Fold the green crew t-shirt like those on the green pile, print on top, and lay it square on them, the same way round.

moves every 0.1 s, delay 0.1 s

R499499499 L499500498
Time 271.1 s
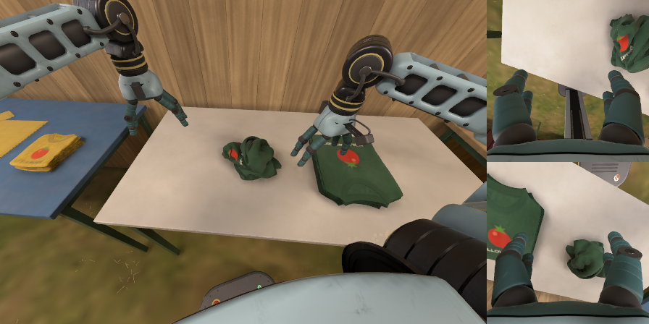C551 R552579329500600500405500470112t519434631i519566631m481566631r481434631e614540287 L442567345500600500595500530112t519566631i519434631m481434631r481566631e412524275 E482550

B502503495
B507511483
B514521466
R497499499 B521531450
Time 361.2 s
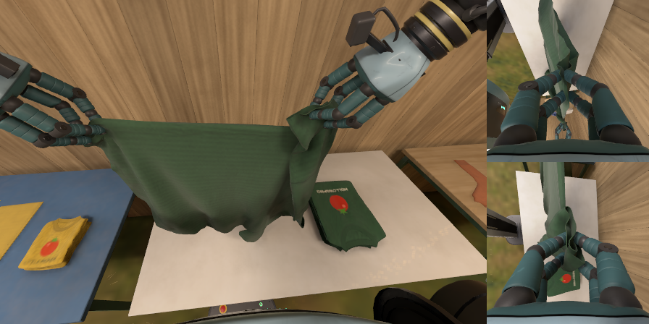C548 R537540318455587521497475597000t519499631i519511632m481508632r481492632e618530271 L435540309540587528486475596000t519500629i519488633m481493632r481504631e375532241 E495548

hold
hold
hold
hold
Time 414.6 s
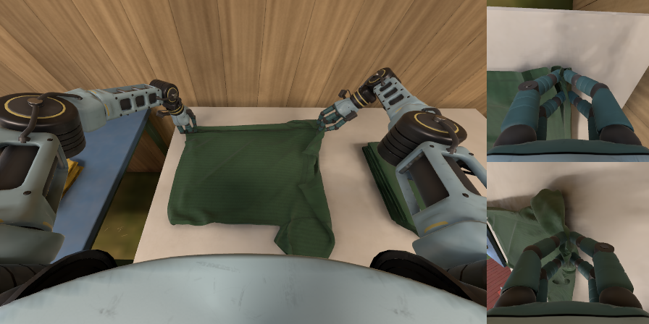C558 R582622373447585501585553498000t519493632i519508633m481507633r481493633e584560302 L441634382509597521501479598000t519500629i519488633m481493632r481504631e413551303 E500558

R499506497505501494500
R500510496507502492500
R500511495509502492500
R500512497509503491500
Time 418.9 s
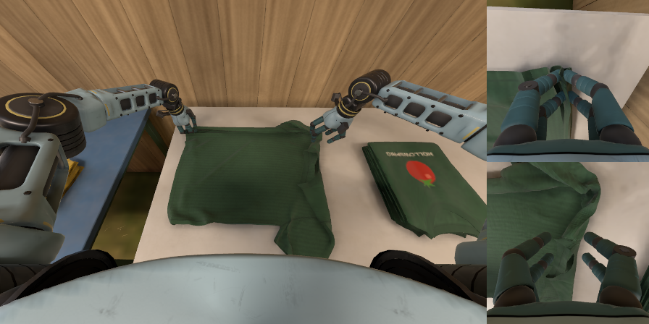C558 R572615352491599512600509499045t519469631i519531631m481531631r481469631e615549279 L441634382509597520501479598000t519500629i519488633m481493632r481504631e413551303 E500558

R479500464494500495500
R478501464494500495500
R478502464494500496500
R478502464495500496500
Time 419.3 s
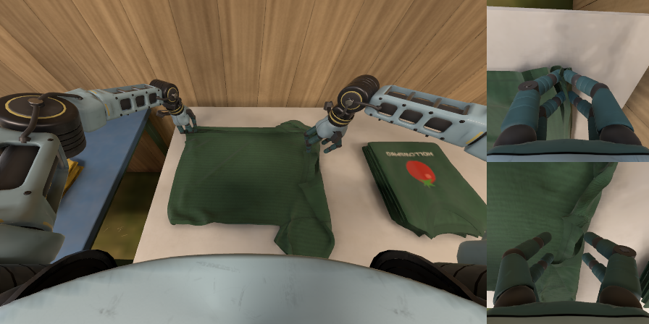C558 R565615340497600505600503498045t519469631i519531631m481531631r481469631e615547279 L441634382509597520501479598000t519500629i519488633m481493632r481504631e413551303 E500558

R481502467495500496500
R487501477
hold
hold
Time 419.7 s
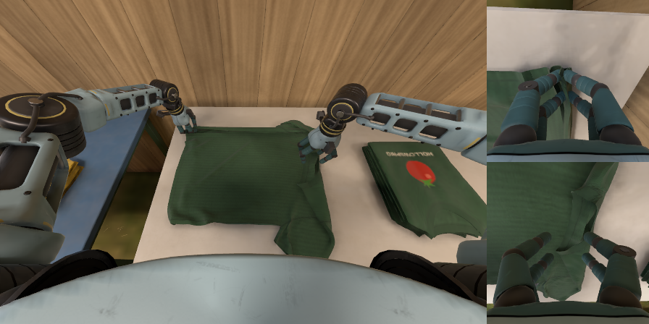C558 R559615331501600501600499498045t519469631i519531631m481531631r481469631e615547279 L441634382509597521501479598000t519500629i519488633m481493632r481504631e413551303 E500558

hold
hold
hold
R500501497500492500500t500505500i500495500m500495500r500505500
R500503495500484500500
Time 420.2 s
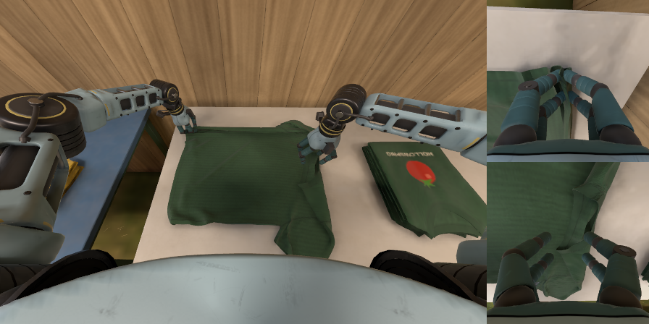C558 R559615330501600500600499498045t519469631i519531631m481531631r481469631e615547279 L441634382509597521501479598000t519500629i519488633m481493632r481504631e413551303 E500558

R500505493500478500500t500505500i500495500m500495500r500505500
R500505492500477500500t500501500i500499500m500499500r500502500
R500505492500477500500t500508498i500489497m500489497r500511497
R500505492500477500500t500501500i500499500m500499500r500501500
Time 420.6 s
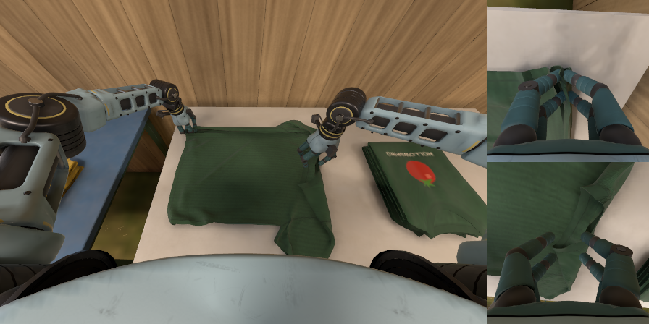C558 R559617329501600500598499519036t519474631i519526631m481526631r481474631e615547278 L441634382509597521501479598000t519500629i519488633m481493632r481504631e413551303 E500558

R500505493500477500500t500507498i500489497m500489497r500510497
R500506493500477500500t500498501i500503501m500502501r500497501
R500506492500476500500
R501506492500476500500i500505502m500505502e502499498
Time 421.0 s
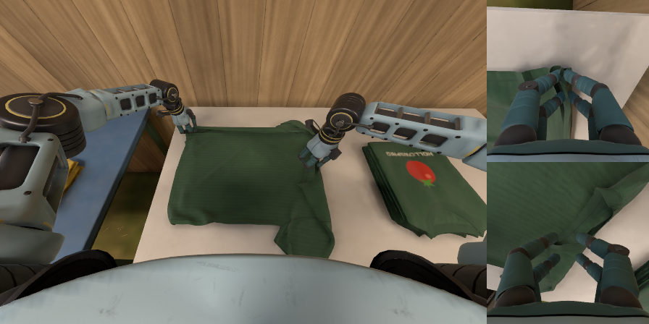C558 R559619326500600501590499544024t519479630i519519629m481519629r481480629e616548277 L441634382509597521501479598000t519500629i519488633m481493632r481504631e413551303 E500558

R501505492500477500500
R500504493500477500500
R500505493499477500500
R500505493499476500500
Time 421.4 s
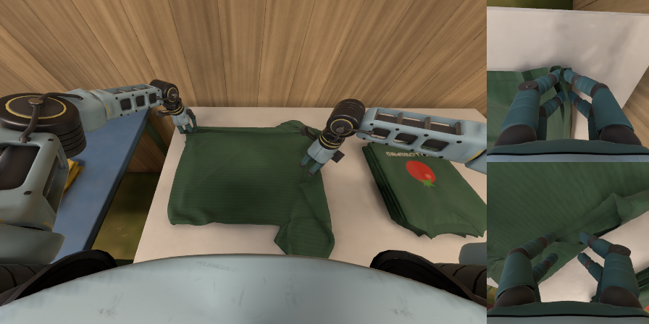C558 R559621324500600501574499567032t519476631i519524631m481524631r481476631e617548276 L441634382509597521501479598000t519500629i519488633m481493632r481504631e413551303 E500558

R500506492499477500500
R500505492500477501500
R500505492500477501500
R500506492500477500500
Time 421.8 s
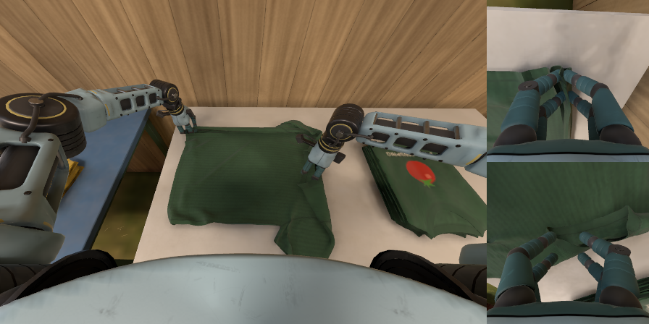C558 R559623322500600500553500585032t519476631i519524631m481524631r481476631e617549275 L441634382509597520501479598000t519500629i519488633m481493632r481504631e413551303 E500558

R500508493500477500500
R500511493500477500500
R500513493500476500500
R500513492500476500500
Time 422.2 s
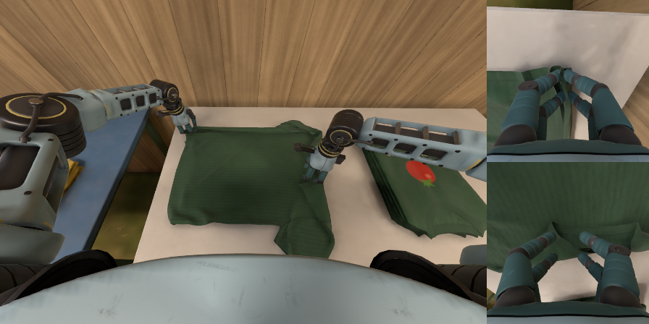C558 R560625320500600500528500596032t519476631i519524631m481524631r481476631e618550274 L441634382509597521501479598000t519500629i519488633m481493632r481504631e413551303 E500558

R500513492500477500500e499500502
R499513492500477500500
R499513492500477500500
R499512493500478500500
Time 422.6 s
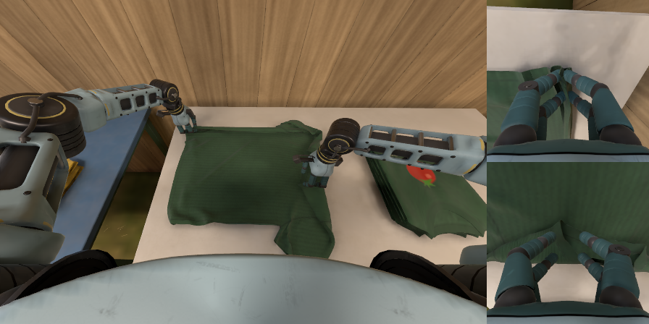C558 R560630317500600500501500600032t519476631i519524631m481524631r481476631e618550274 L441634382509597521501479598000t519500629i519488633m481493632r481504631e413551303 E500558

R500509495500484500500
hold
hold
hold
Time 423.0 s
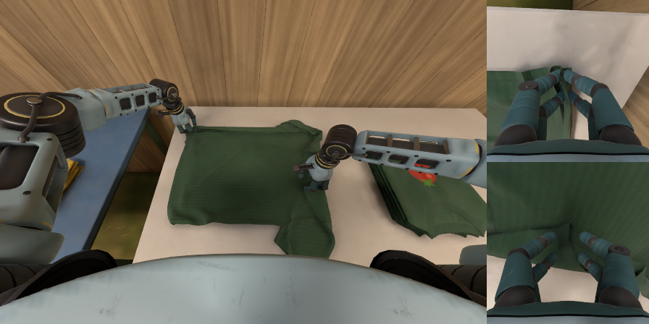C558 R560633316500600499481501598032t519476631i519524631m481524631r481476631e618551274 L441634382509597521501479598000t519500629i519488633m481493632r481504631e413551303 E500558

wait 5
R500501499
R500502499
R500504499
R500505499
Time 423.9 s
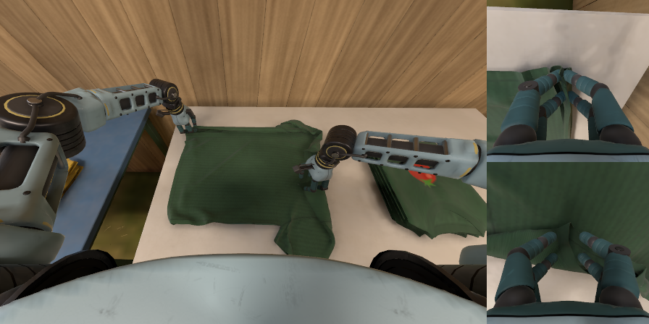C558 R560634316500600500480500598032t519476631i519524631m481524631r481476631e618551274 L441634382509597521501479598000t519500629i519488633m481493632r481504631e413551303 E500558

R500505499
R500505499
R500505499
R500506499
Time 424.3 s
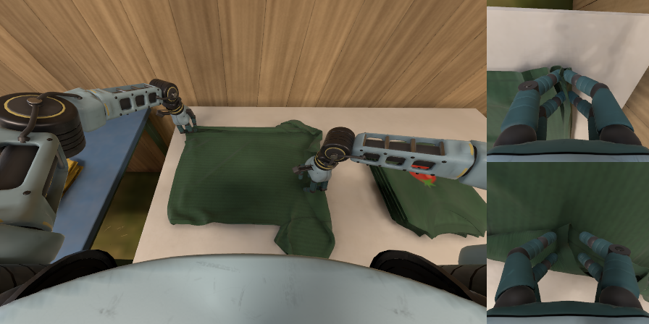C558 R560635316500600500480500598032t519476631i519524631m481524631r481476631e618552275 L441634382509597521501479598000t519500629i519488633m481493632r481504631e413551303 E500558

hold
R499503499
hold
hold
R500500499
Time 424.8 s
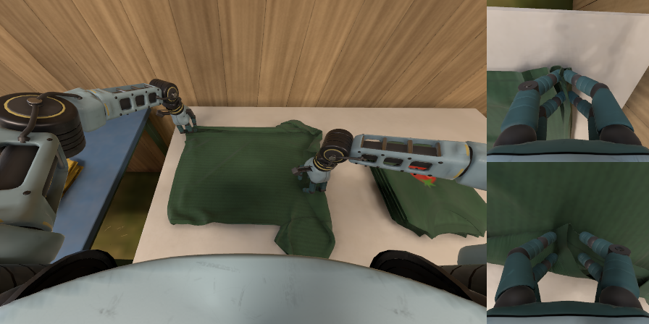C558 R560637316500600499480500598032t519476631i519524631m481524631r481476631e617552275 L441634382509597521501479598000t519500629i519488633m481493632r481504631e413551303 E500558

hold
Rt500505500i500494500m500495500r500504501
R500500499501501500500
R500499499t500506500m500494500r500505500
Rt500506500i500494500m500494500r500506500
Rt500506500i500494500m500494500r500506500
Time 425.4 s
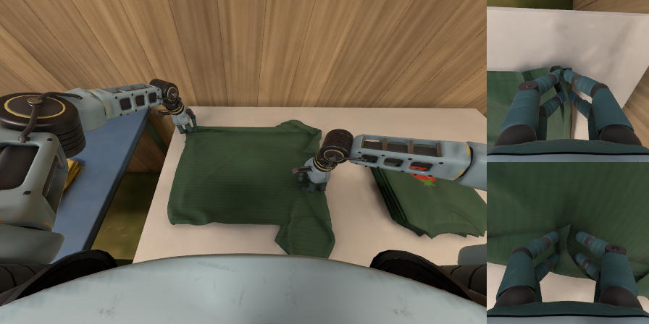C558 R560637316500600500481500598021t519481631i519519631m481519631r481480631e617552275 L441634382509597521501479598000t519500629i519488633m481493632r481504631e413551303 E500558

Rt500506500i500494500m500494500r500506500
Rt500506500i500494500m500494500r500506500
Rt500506500i500494500m500494500r500506500
Rt500506500i500494500m500494500r500506500
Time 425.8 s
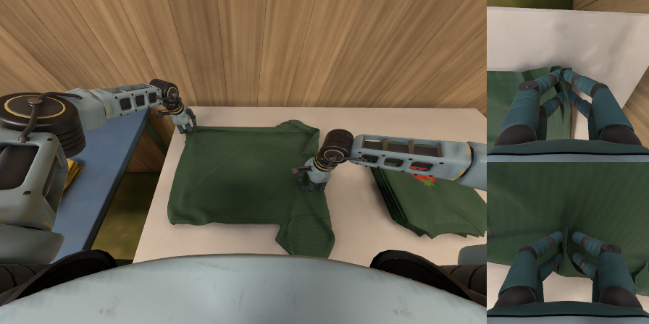C558 R560637316500600500481500598007t519489632i519512632m481512632r481487631e618552275 L441634382509597521501479598000t519500629i519488633m481493632r481504631e413551303 E500558

Rt500506499i500494499m500494499r500506499
Rt500507499i500493499m500494499r500506499
Rt500507499i500493499m500493499r500506499
Rt500502499i500498499r500506499
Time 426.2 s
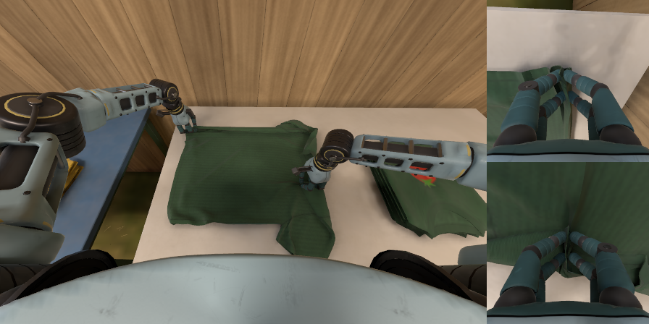C558 R560637316500600500481500598001t519493632i519510632m481509632r481490632e618552275 L441634382509597521501479598000t519500629i519488633m481493632r481504631e413551303 E500558

Rm500493499r500507499
Rt500509496i500487494m500489495r500511495
Rt500521489i500470483m500473483r500527484
Rt500529481i500458469m500460468r500540469
Rt500531478i500456464m500458463r500543464
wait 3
R502496499
R504491499
R506487499
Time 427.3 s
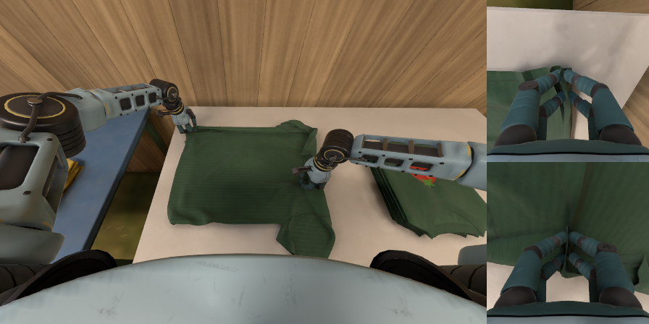C558 R560636316500600500481500598000t519494631i519509632m481507632r481491632e618552275 L441634382509597521501479598000t519500629i519488633m481493632r481504631e413551303 E500558

R506486499
R506486499
R506486499
R507485499
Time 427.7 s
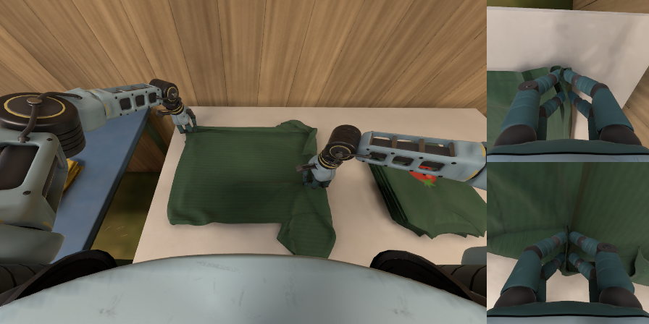C558 R562632316500600500481500598000t519494631i519509632m481507632r481491632e619551272 L441634382509597521501479598000t519500629i519488633m481493632r481504631e413551303 E500558

R507486499
R506486499500499499500
R506486499
R504490499
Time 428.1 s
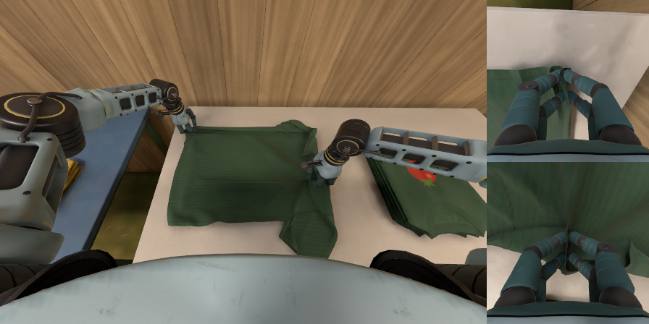C558 R564628316500600500481500598000t519494631i519509632m481507632r481491632e621550269 L441634382509597521501479598000t519500629i519488633m481493632r481504631e413551303 E500558

hold
hold
hold
hold
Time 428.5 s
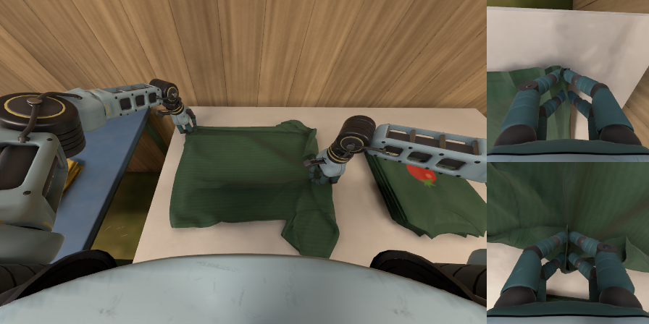C558 R565625316501600500480500598000t519494631i519509632m481507632r481491632e621549268 L441634382509597521501479598000t519500629i519488633m481493632r481504631e413551303 E500558

R500499499
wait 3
R498504499
R496509499
R494513499
R493514499
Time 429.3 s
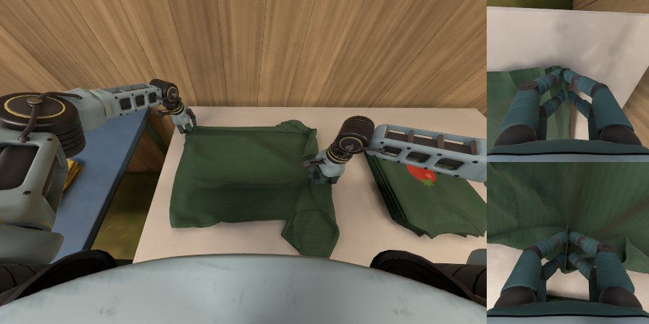C558 R565626316501600500481500598000t519494631i519509632m481507632r481491632e621549269 L441634382509597521501479598000t519500629i519488633m481493632r481504631e413551303 E500558

R492514500500500501500
R492514499
R492514499
R494513499
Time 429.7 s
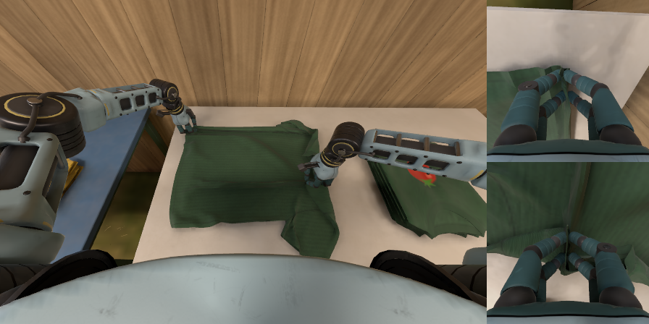C558 R562631316500600500481500598000t519494631i519509632m481507632r481491632e619551272 L441634382509597521501479598000t519500629i519488633m481493632r481504631e413551303 E500558

R495510499
R497505499
hold
hold
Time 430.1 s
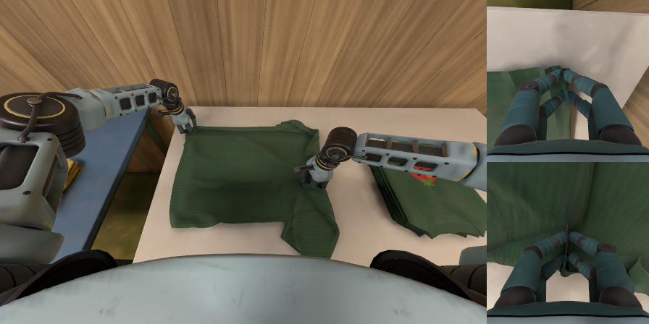C558 R560635316500600500481500598000t519494631i519509632m481507632r481491632e618552274 L441634382509597521501479598000t519500629i519488633m481493632r481504631e413551303 E500558

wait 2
Ri500457465m500459464r500542465
R500500499500501500500t500521486i500467477m500469476r500532477
Rt500500496i500492493m500493493r500508493
Rt500485500i500511499m500513499r500488499
Rt500483500i500516500m500516500r500484500
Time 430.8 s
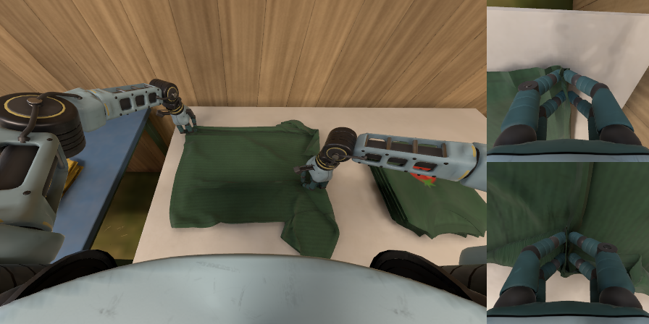C558 R561635316500600500481500598001t519492630i519509630m481508631r481491630e618552274 L441634382509597521501479598000t519500629i519488633m481493632r481504631e413551303 E500558

Rt500483501i500518501m500518501r500483501
Rt500493501i500509501m500509501r500491501
Rt500499500i500502500m500503500r500498500
Rt500502500m500499500
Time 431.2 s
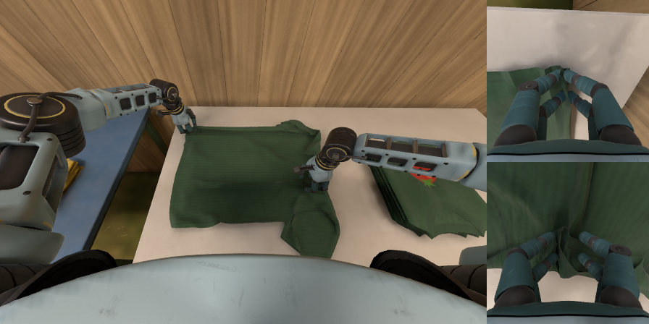C558 R561635316500600500481500598032t519476631i519524631m481524631r481476631e618552274 L441634382509597521501479598000t519500629i519488633m481493632r481504631e413551303 E500558

Rt500504499i500494499m500493499r500507499
Rt500508497i500487496m500486496r500513496
Rt499500500i500500501m500501500r500499500
Rt500498501i500504501m500504501r500496501
hold
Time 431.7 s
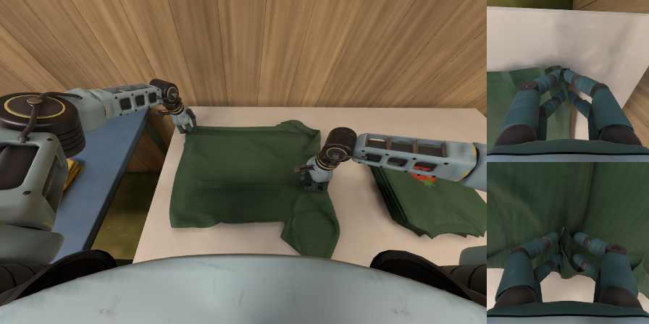C558 R561635316500600500481500598022t518480630i519518630m481518630r481482630e618552274 L441634382509597521501479598000t519500629i519488633m481493632r481504631e413551303 E500558

hold
Rt500499500m500502500
R499499499t500505500i500495500m500495500r500505500
R499497497i500495500r500505500
R498495495500499499500t500505500r500505500
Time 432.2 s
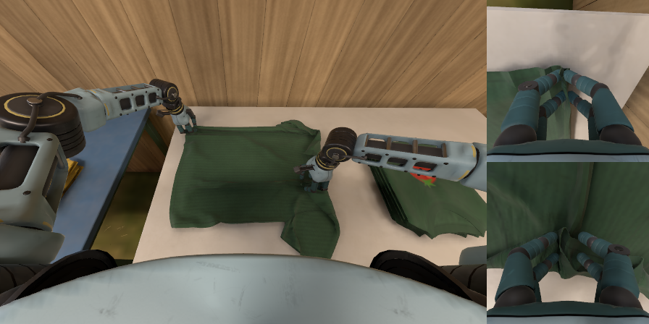C558 R561635316500600500481500598028t519478631i519522631m481522631r481478631e618552274 L441634382509597521501479598000t519500629i519488633m481493632r481504631e413551303 E500558

R498493494t500505500i500495500m500495500r500505500
R498493494t500505500i500496500m500495500r500505500
Rt500505500i500495500m500495500r500505500
Rt500505500i500495500m500495500r500505500
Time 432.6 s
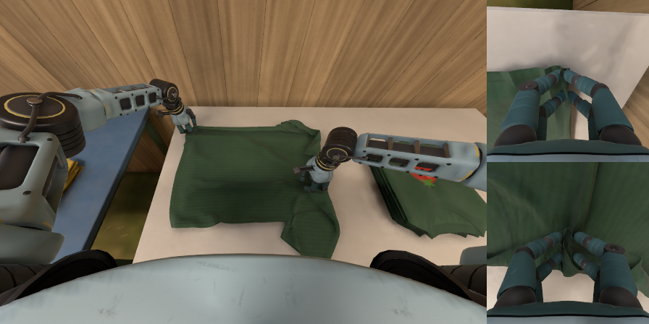C558 R560633315501600500481500598015t519485631i519516631m481515631r481485631e619552273 L441634382509597521501479598000t519500629i519488633m481493632r481504631e413551303 E500558

Rt500505500m500495500r500505500
Rt500505500i500495500m500495500r500505500
Rt500505500i500495500m500495500r500505500
Rt500505500i500495500m500495500r500505500
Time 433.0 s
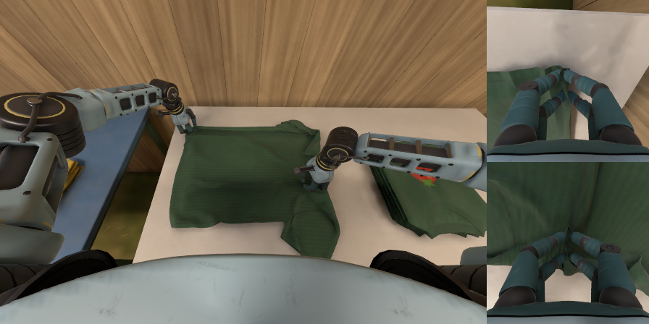C558 R560633314501600500481500598004t519491631i519511631m481510631r481490631e619552273 L441634382509597521501479598000t519500629i519488633m481493632r481504631e413551303 E500558

Rt500505500i500495500m500494500r500505500
Rt500505500i500495500m500494499r500506499
Rt500505500i500494500m500492499r500508499
Rt500505499i500493499m500496498r500504498
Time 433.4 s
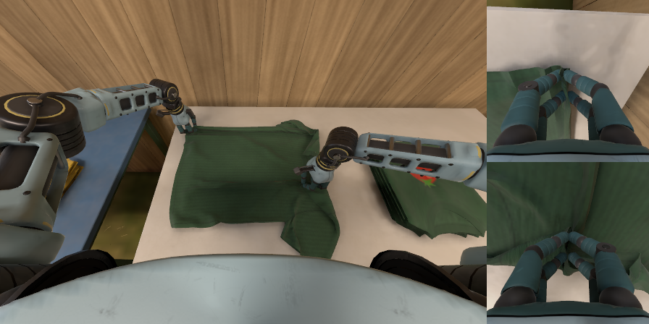C558 R560633314501600500481500598000t519495632i519508632m481508633r481491633e619552273 L441634382509597521501479598000t519500629i519488633m481493632r481504631e413551303 E500558

Rt500504498i500495498m500495498r500505498
Rt500515492i500478488m500477488r500523488
Rt500526483i500464474m500463474r500537474
Rt500532477i500456462m500455461r500546461
Rt500531477
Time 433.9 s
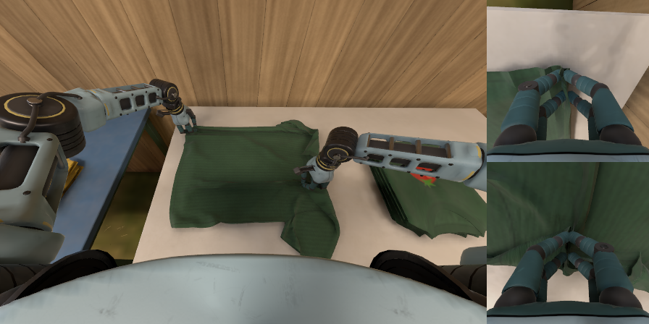C558 R560633314501600500481500598000t519497632i519507632m481507633r481492633e619552273 L441634382509597521501479598000t519500629i519488633m481493632r481504631e413551303 E500558

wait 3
R502494498
R505490498
R508486498
R509485498
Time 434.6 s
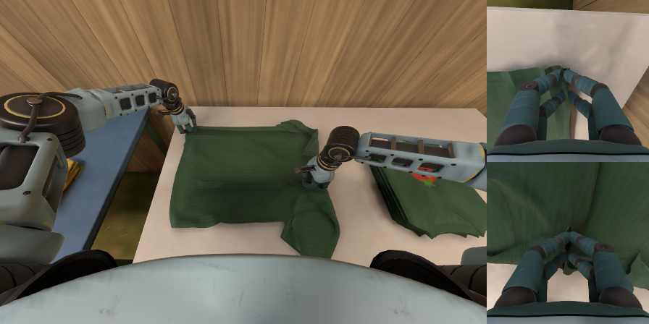C558 R561631314501600500481500598000t519498631i519507632m481507633r481492633e620551271 L441634382509597520501479598000t519500629i519488633m481493632r481504631e413551303 E500558

R509485499e505491492
R508485499e504494492
R508485499500500501500e504493492
R508486498e504497490
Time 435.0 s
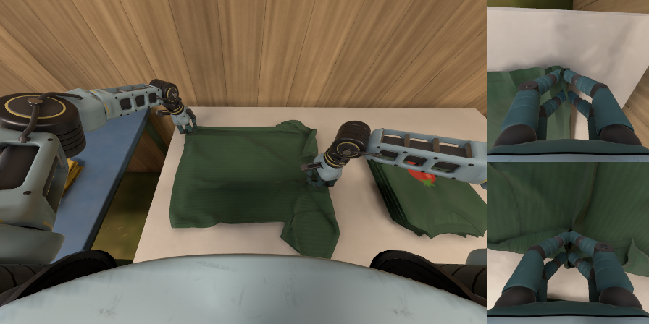C558 R564627314500600500481500598000t519498631i519507632m481507633r481492633e621549269 L441634382509597520501479598000t519500629i519488633m481493632r481504631e413551303 E500558

R506489498
hold
hold
hold
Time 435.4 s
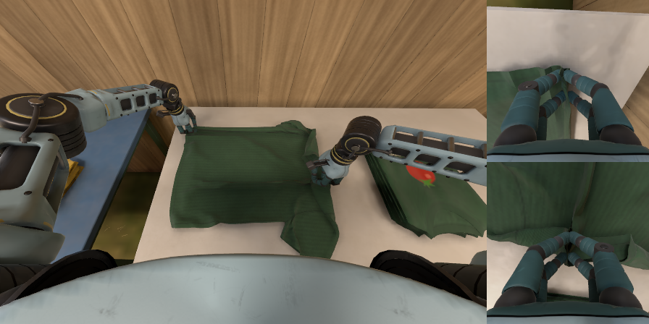C558 R566624314499600500481500598000t519498631i519507632m481507633r481492633e622549265 L441634382509597521501479598000t519500629i519488633m481493632r481504631e413551303 E500558

hold
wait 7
Re499504502
Re499511500
Re499516499
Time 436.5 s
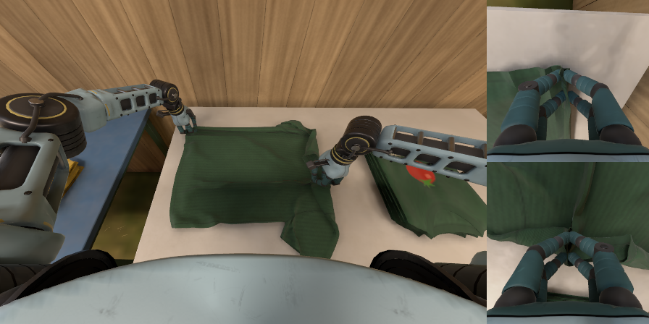C558 R566624314500600500481500598000t519498631i519507632m481507633r481492633e622549265 L441634382509597521501479598000t519500629i519488633m481493632r481504631e413551303 E500558

Re499515499
Re499515499
Re499515499
Re499516499
Re499516499
R499500500e497557487 Le501501501
Re495570484
R501500499e493576480
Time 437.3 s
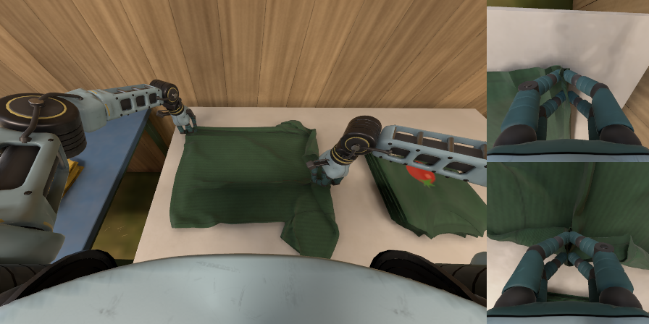C558 R565623314500600500480500598000t519498631i519507632m481507633r481492633e622550265 L441634382509597521501479598000t519500629i519488633m481493632r481504631e413551303 E500558

Re491570477
Re488561478
R508501497500503499500e484553483
Re481546489
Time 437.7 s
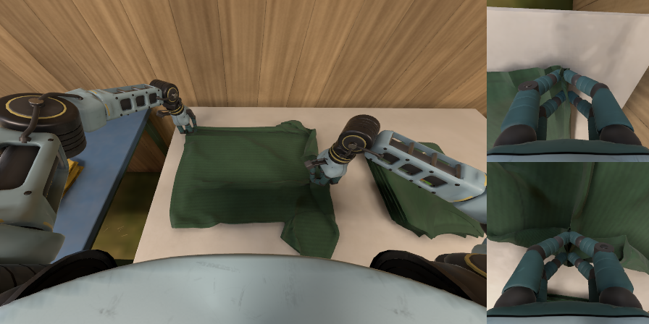C558 R565623314499600500480500598000t519498631i519507632m481507633r481492633e620571260 L441634382509597520501479598000t519500629i519488633m481493632r481504631e413551303 E500558

R503498499500501502500
R507495499500503507500
R511492499500504511500e512484485
R512490499499505513500e515478484
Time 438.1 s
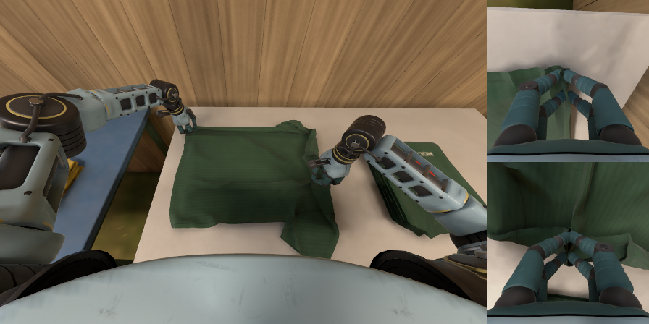C558 R567623314496600500482500598000t519498631i519507632m481507633r481492633e617581256 L441634382509597520501479598000t519500629i519488633m481493632r481504631e413551303 E500558

R512490499499505513500
R512490499499505513500
R511490499500504513500
R512490500500504513500
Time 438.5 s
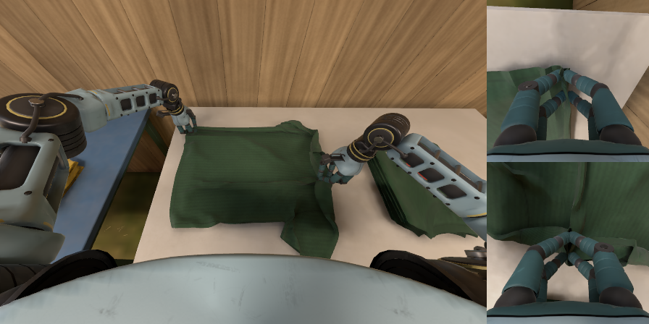C558 R570620314481598499488498599000t519498631i519507632m481507633r481492633e621574250 L441634382509597521501479598000t519500629i519488633m481493632r481504631e413551303 E500558

R513492500500504514500e504493484
R514495499499504514500e501502483
R516499498499503514500e497511483
R518502498499503514500
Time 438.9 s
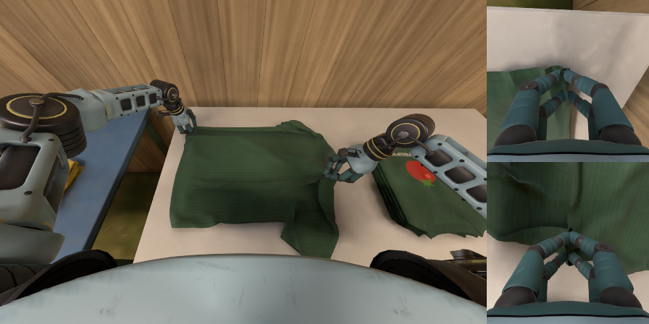C558 R574617314466594500493497600000t519498631i519507632m481507633r481492633e624569244 L441634382509597520501479598000t519500629i519488633m481493632r481504631e413551303 E500558

R518504498499502514500
R518505498499502514500r500545461
R518504499499502513500
R518504499499502513500e486529496
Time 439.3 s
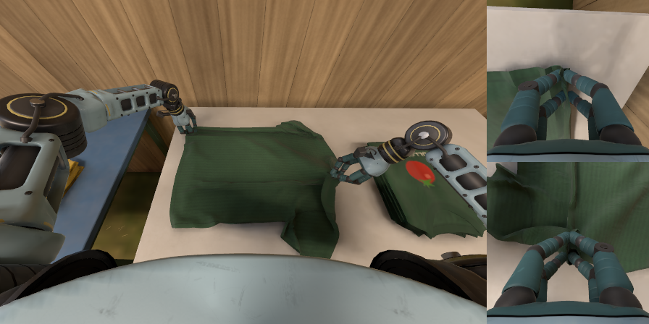C558 R580618314450587500496497600000t519498631i519507632m481507633r481492633e622574239 L441634382509597521501479598000t519500629i519488633m481493632r481504631e413552303 E500558

R514504499499502511500e476545501
Re475543503
R501502499499501503500
hold
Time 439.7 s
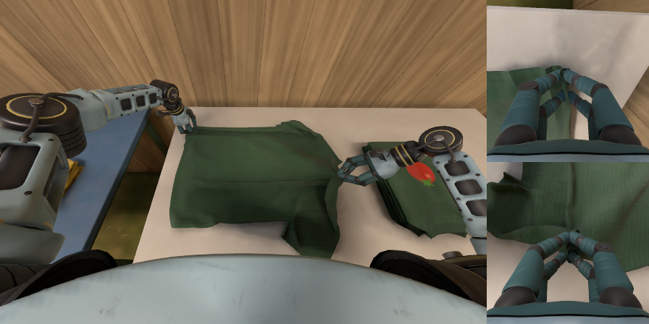C558 R585619314439579501499498600000t519498631i519507632m481507633r481492633e616586238 L441634382509597521501479598000t519500629i519488633m481493632r481504631e413551303 E500558

hold
hold
hold
hold
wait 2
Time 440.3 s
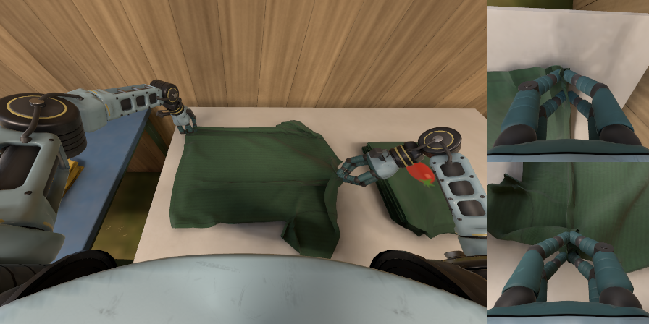C558 R585620314439579500499499600000t519498631i519507632m481507633r481492633e614588238 L441634382509597521501479598000t519500629i519488633m481493632r481504631e413551303 E500558

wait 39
R501502498499503500500
R503505497498507499500
R504508497497510499500
R505509497497511499500
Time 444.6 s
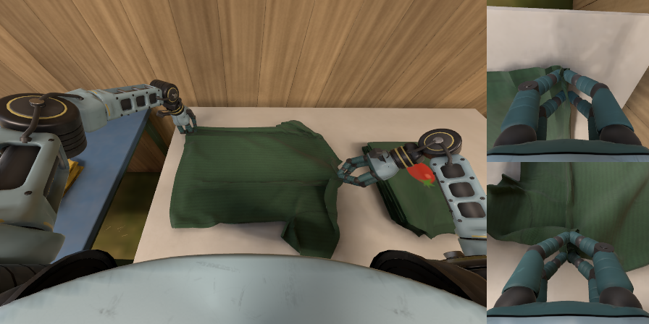C558 R586621314439579502503500600000t519498631i519507632m481507633r481492633e614588237 L441634382509597520501479598000t519500629i519488633m481493632r481504631e413551303 E500558

R505508498497510499500
R505508498497510499500
R504508498497510499500
R504509497497511499500
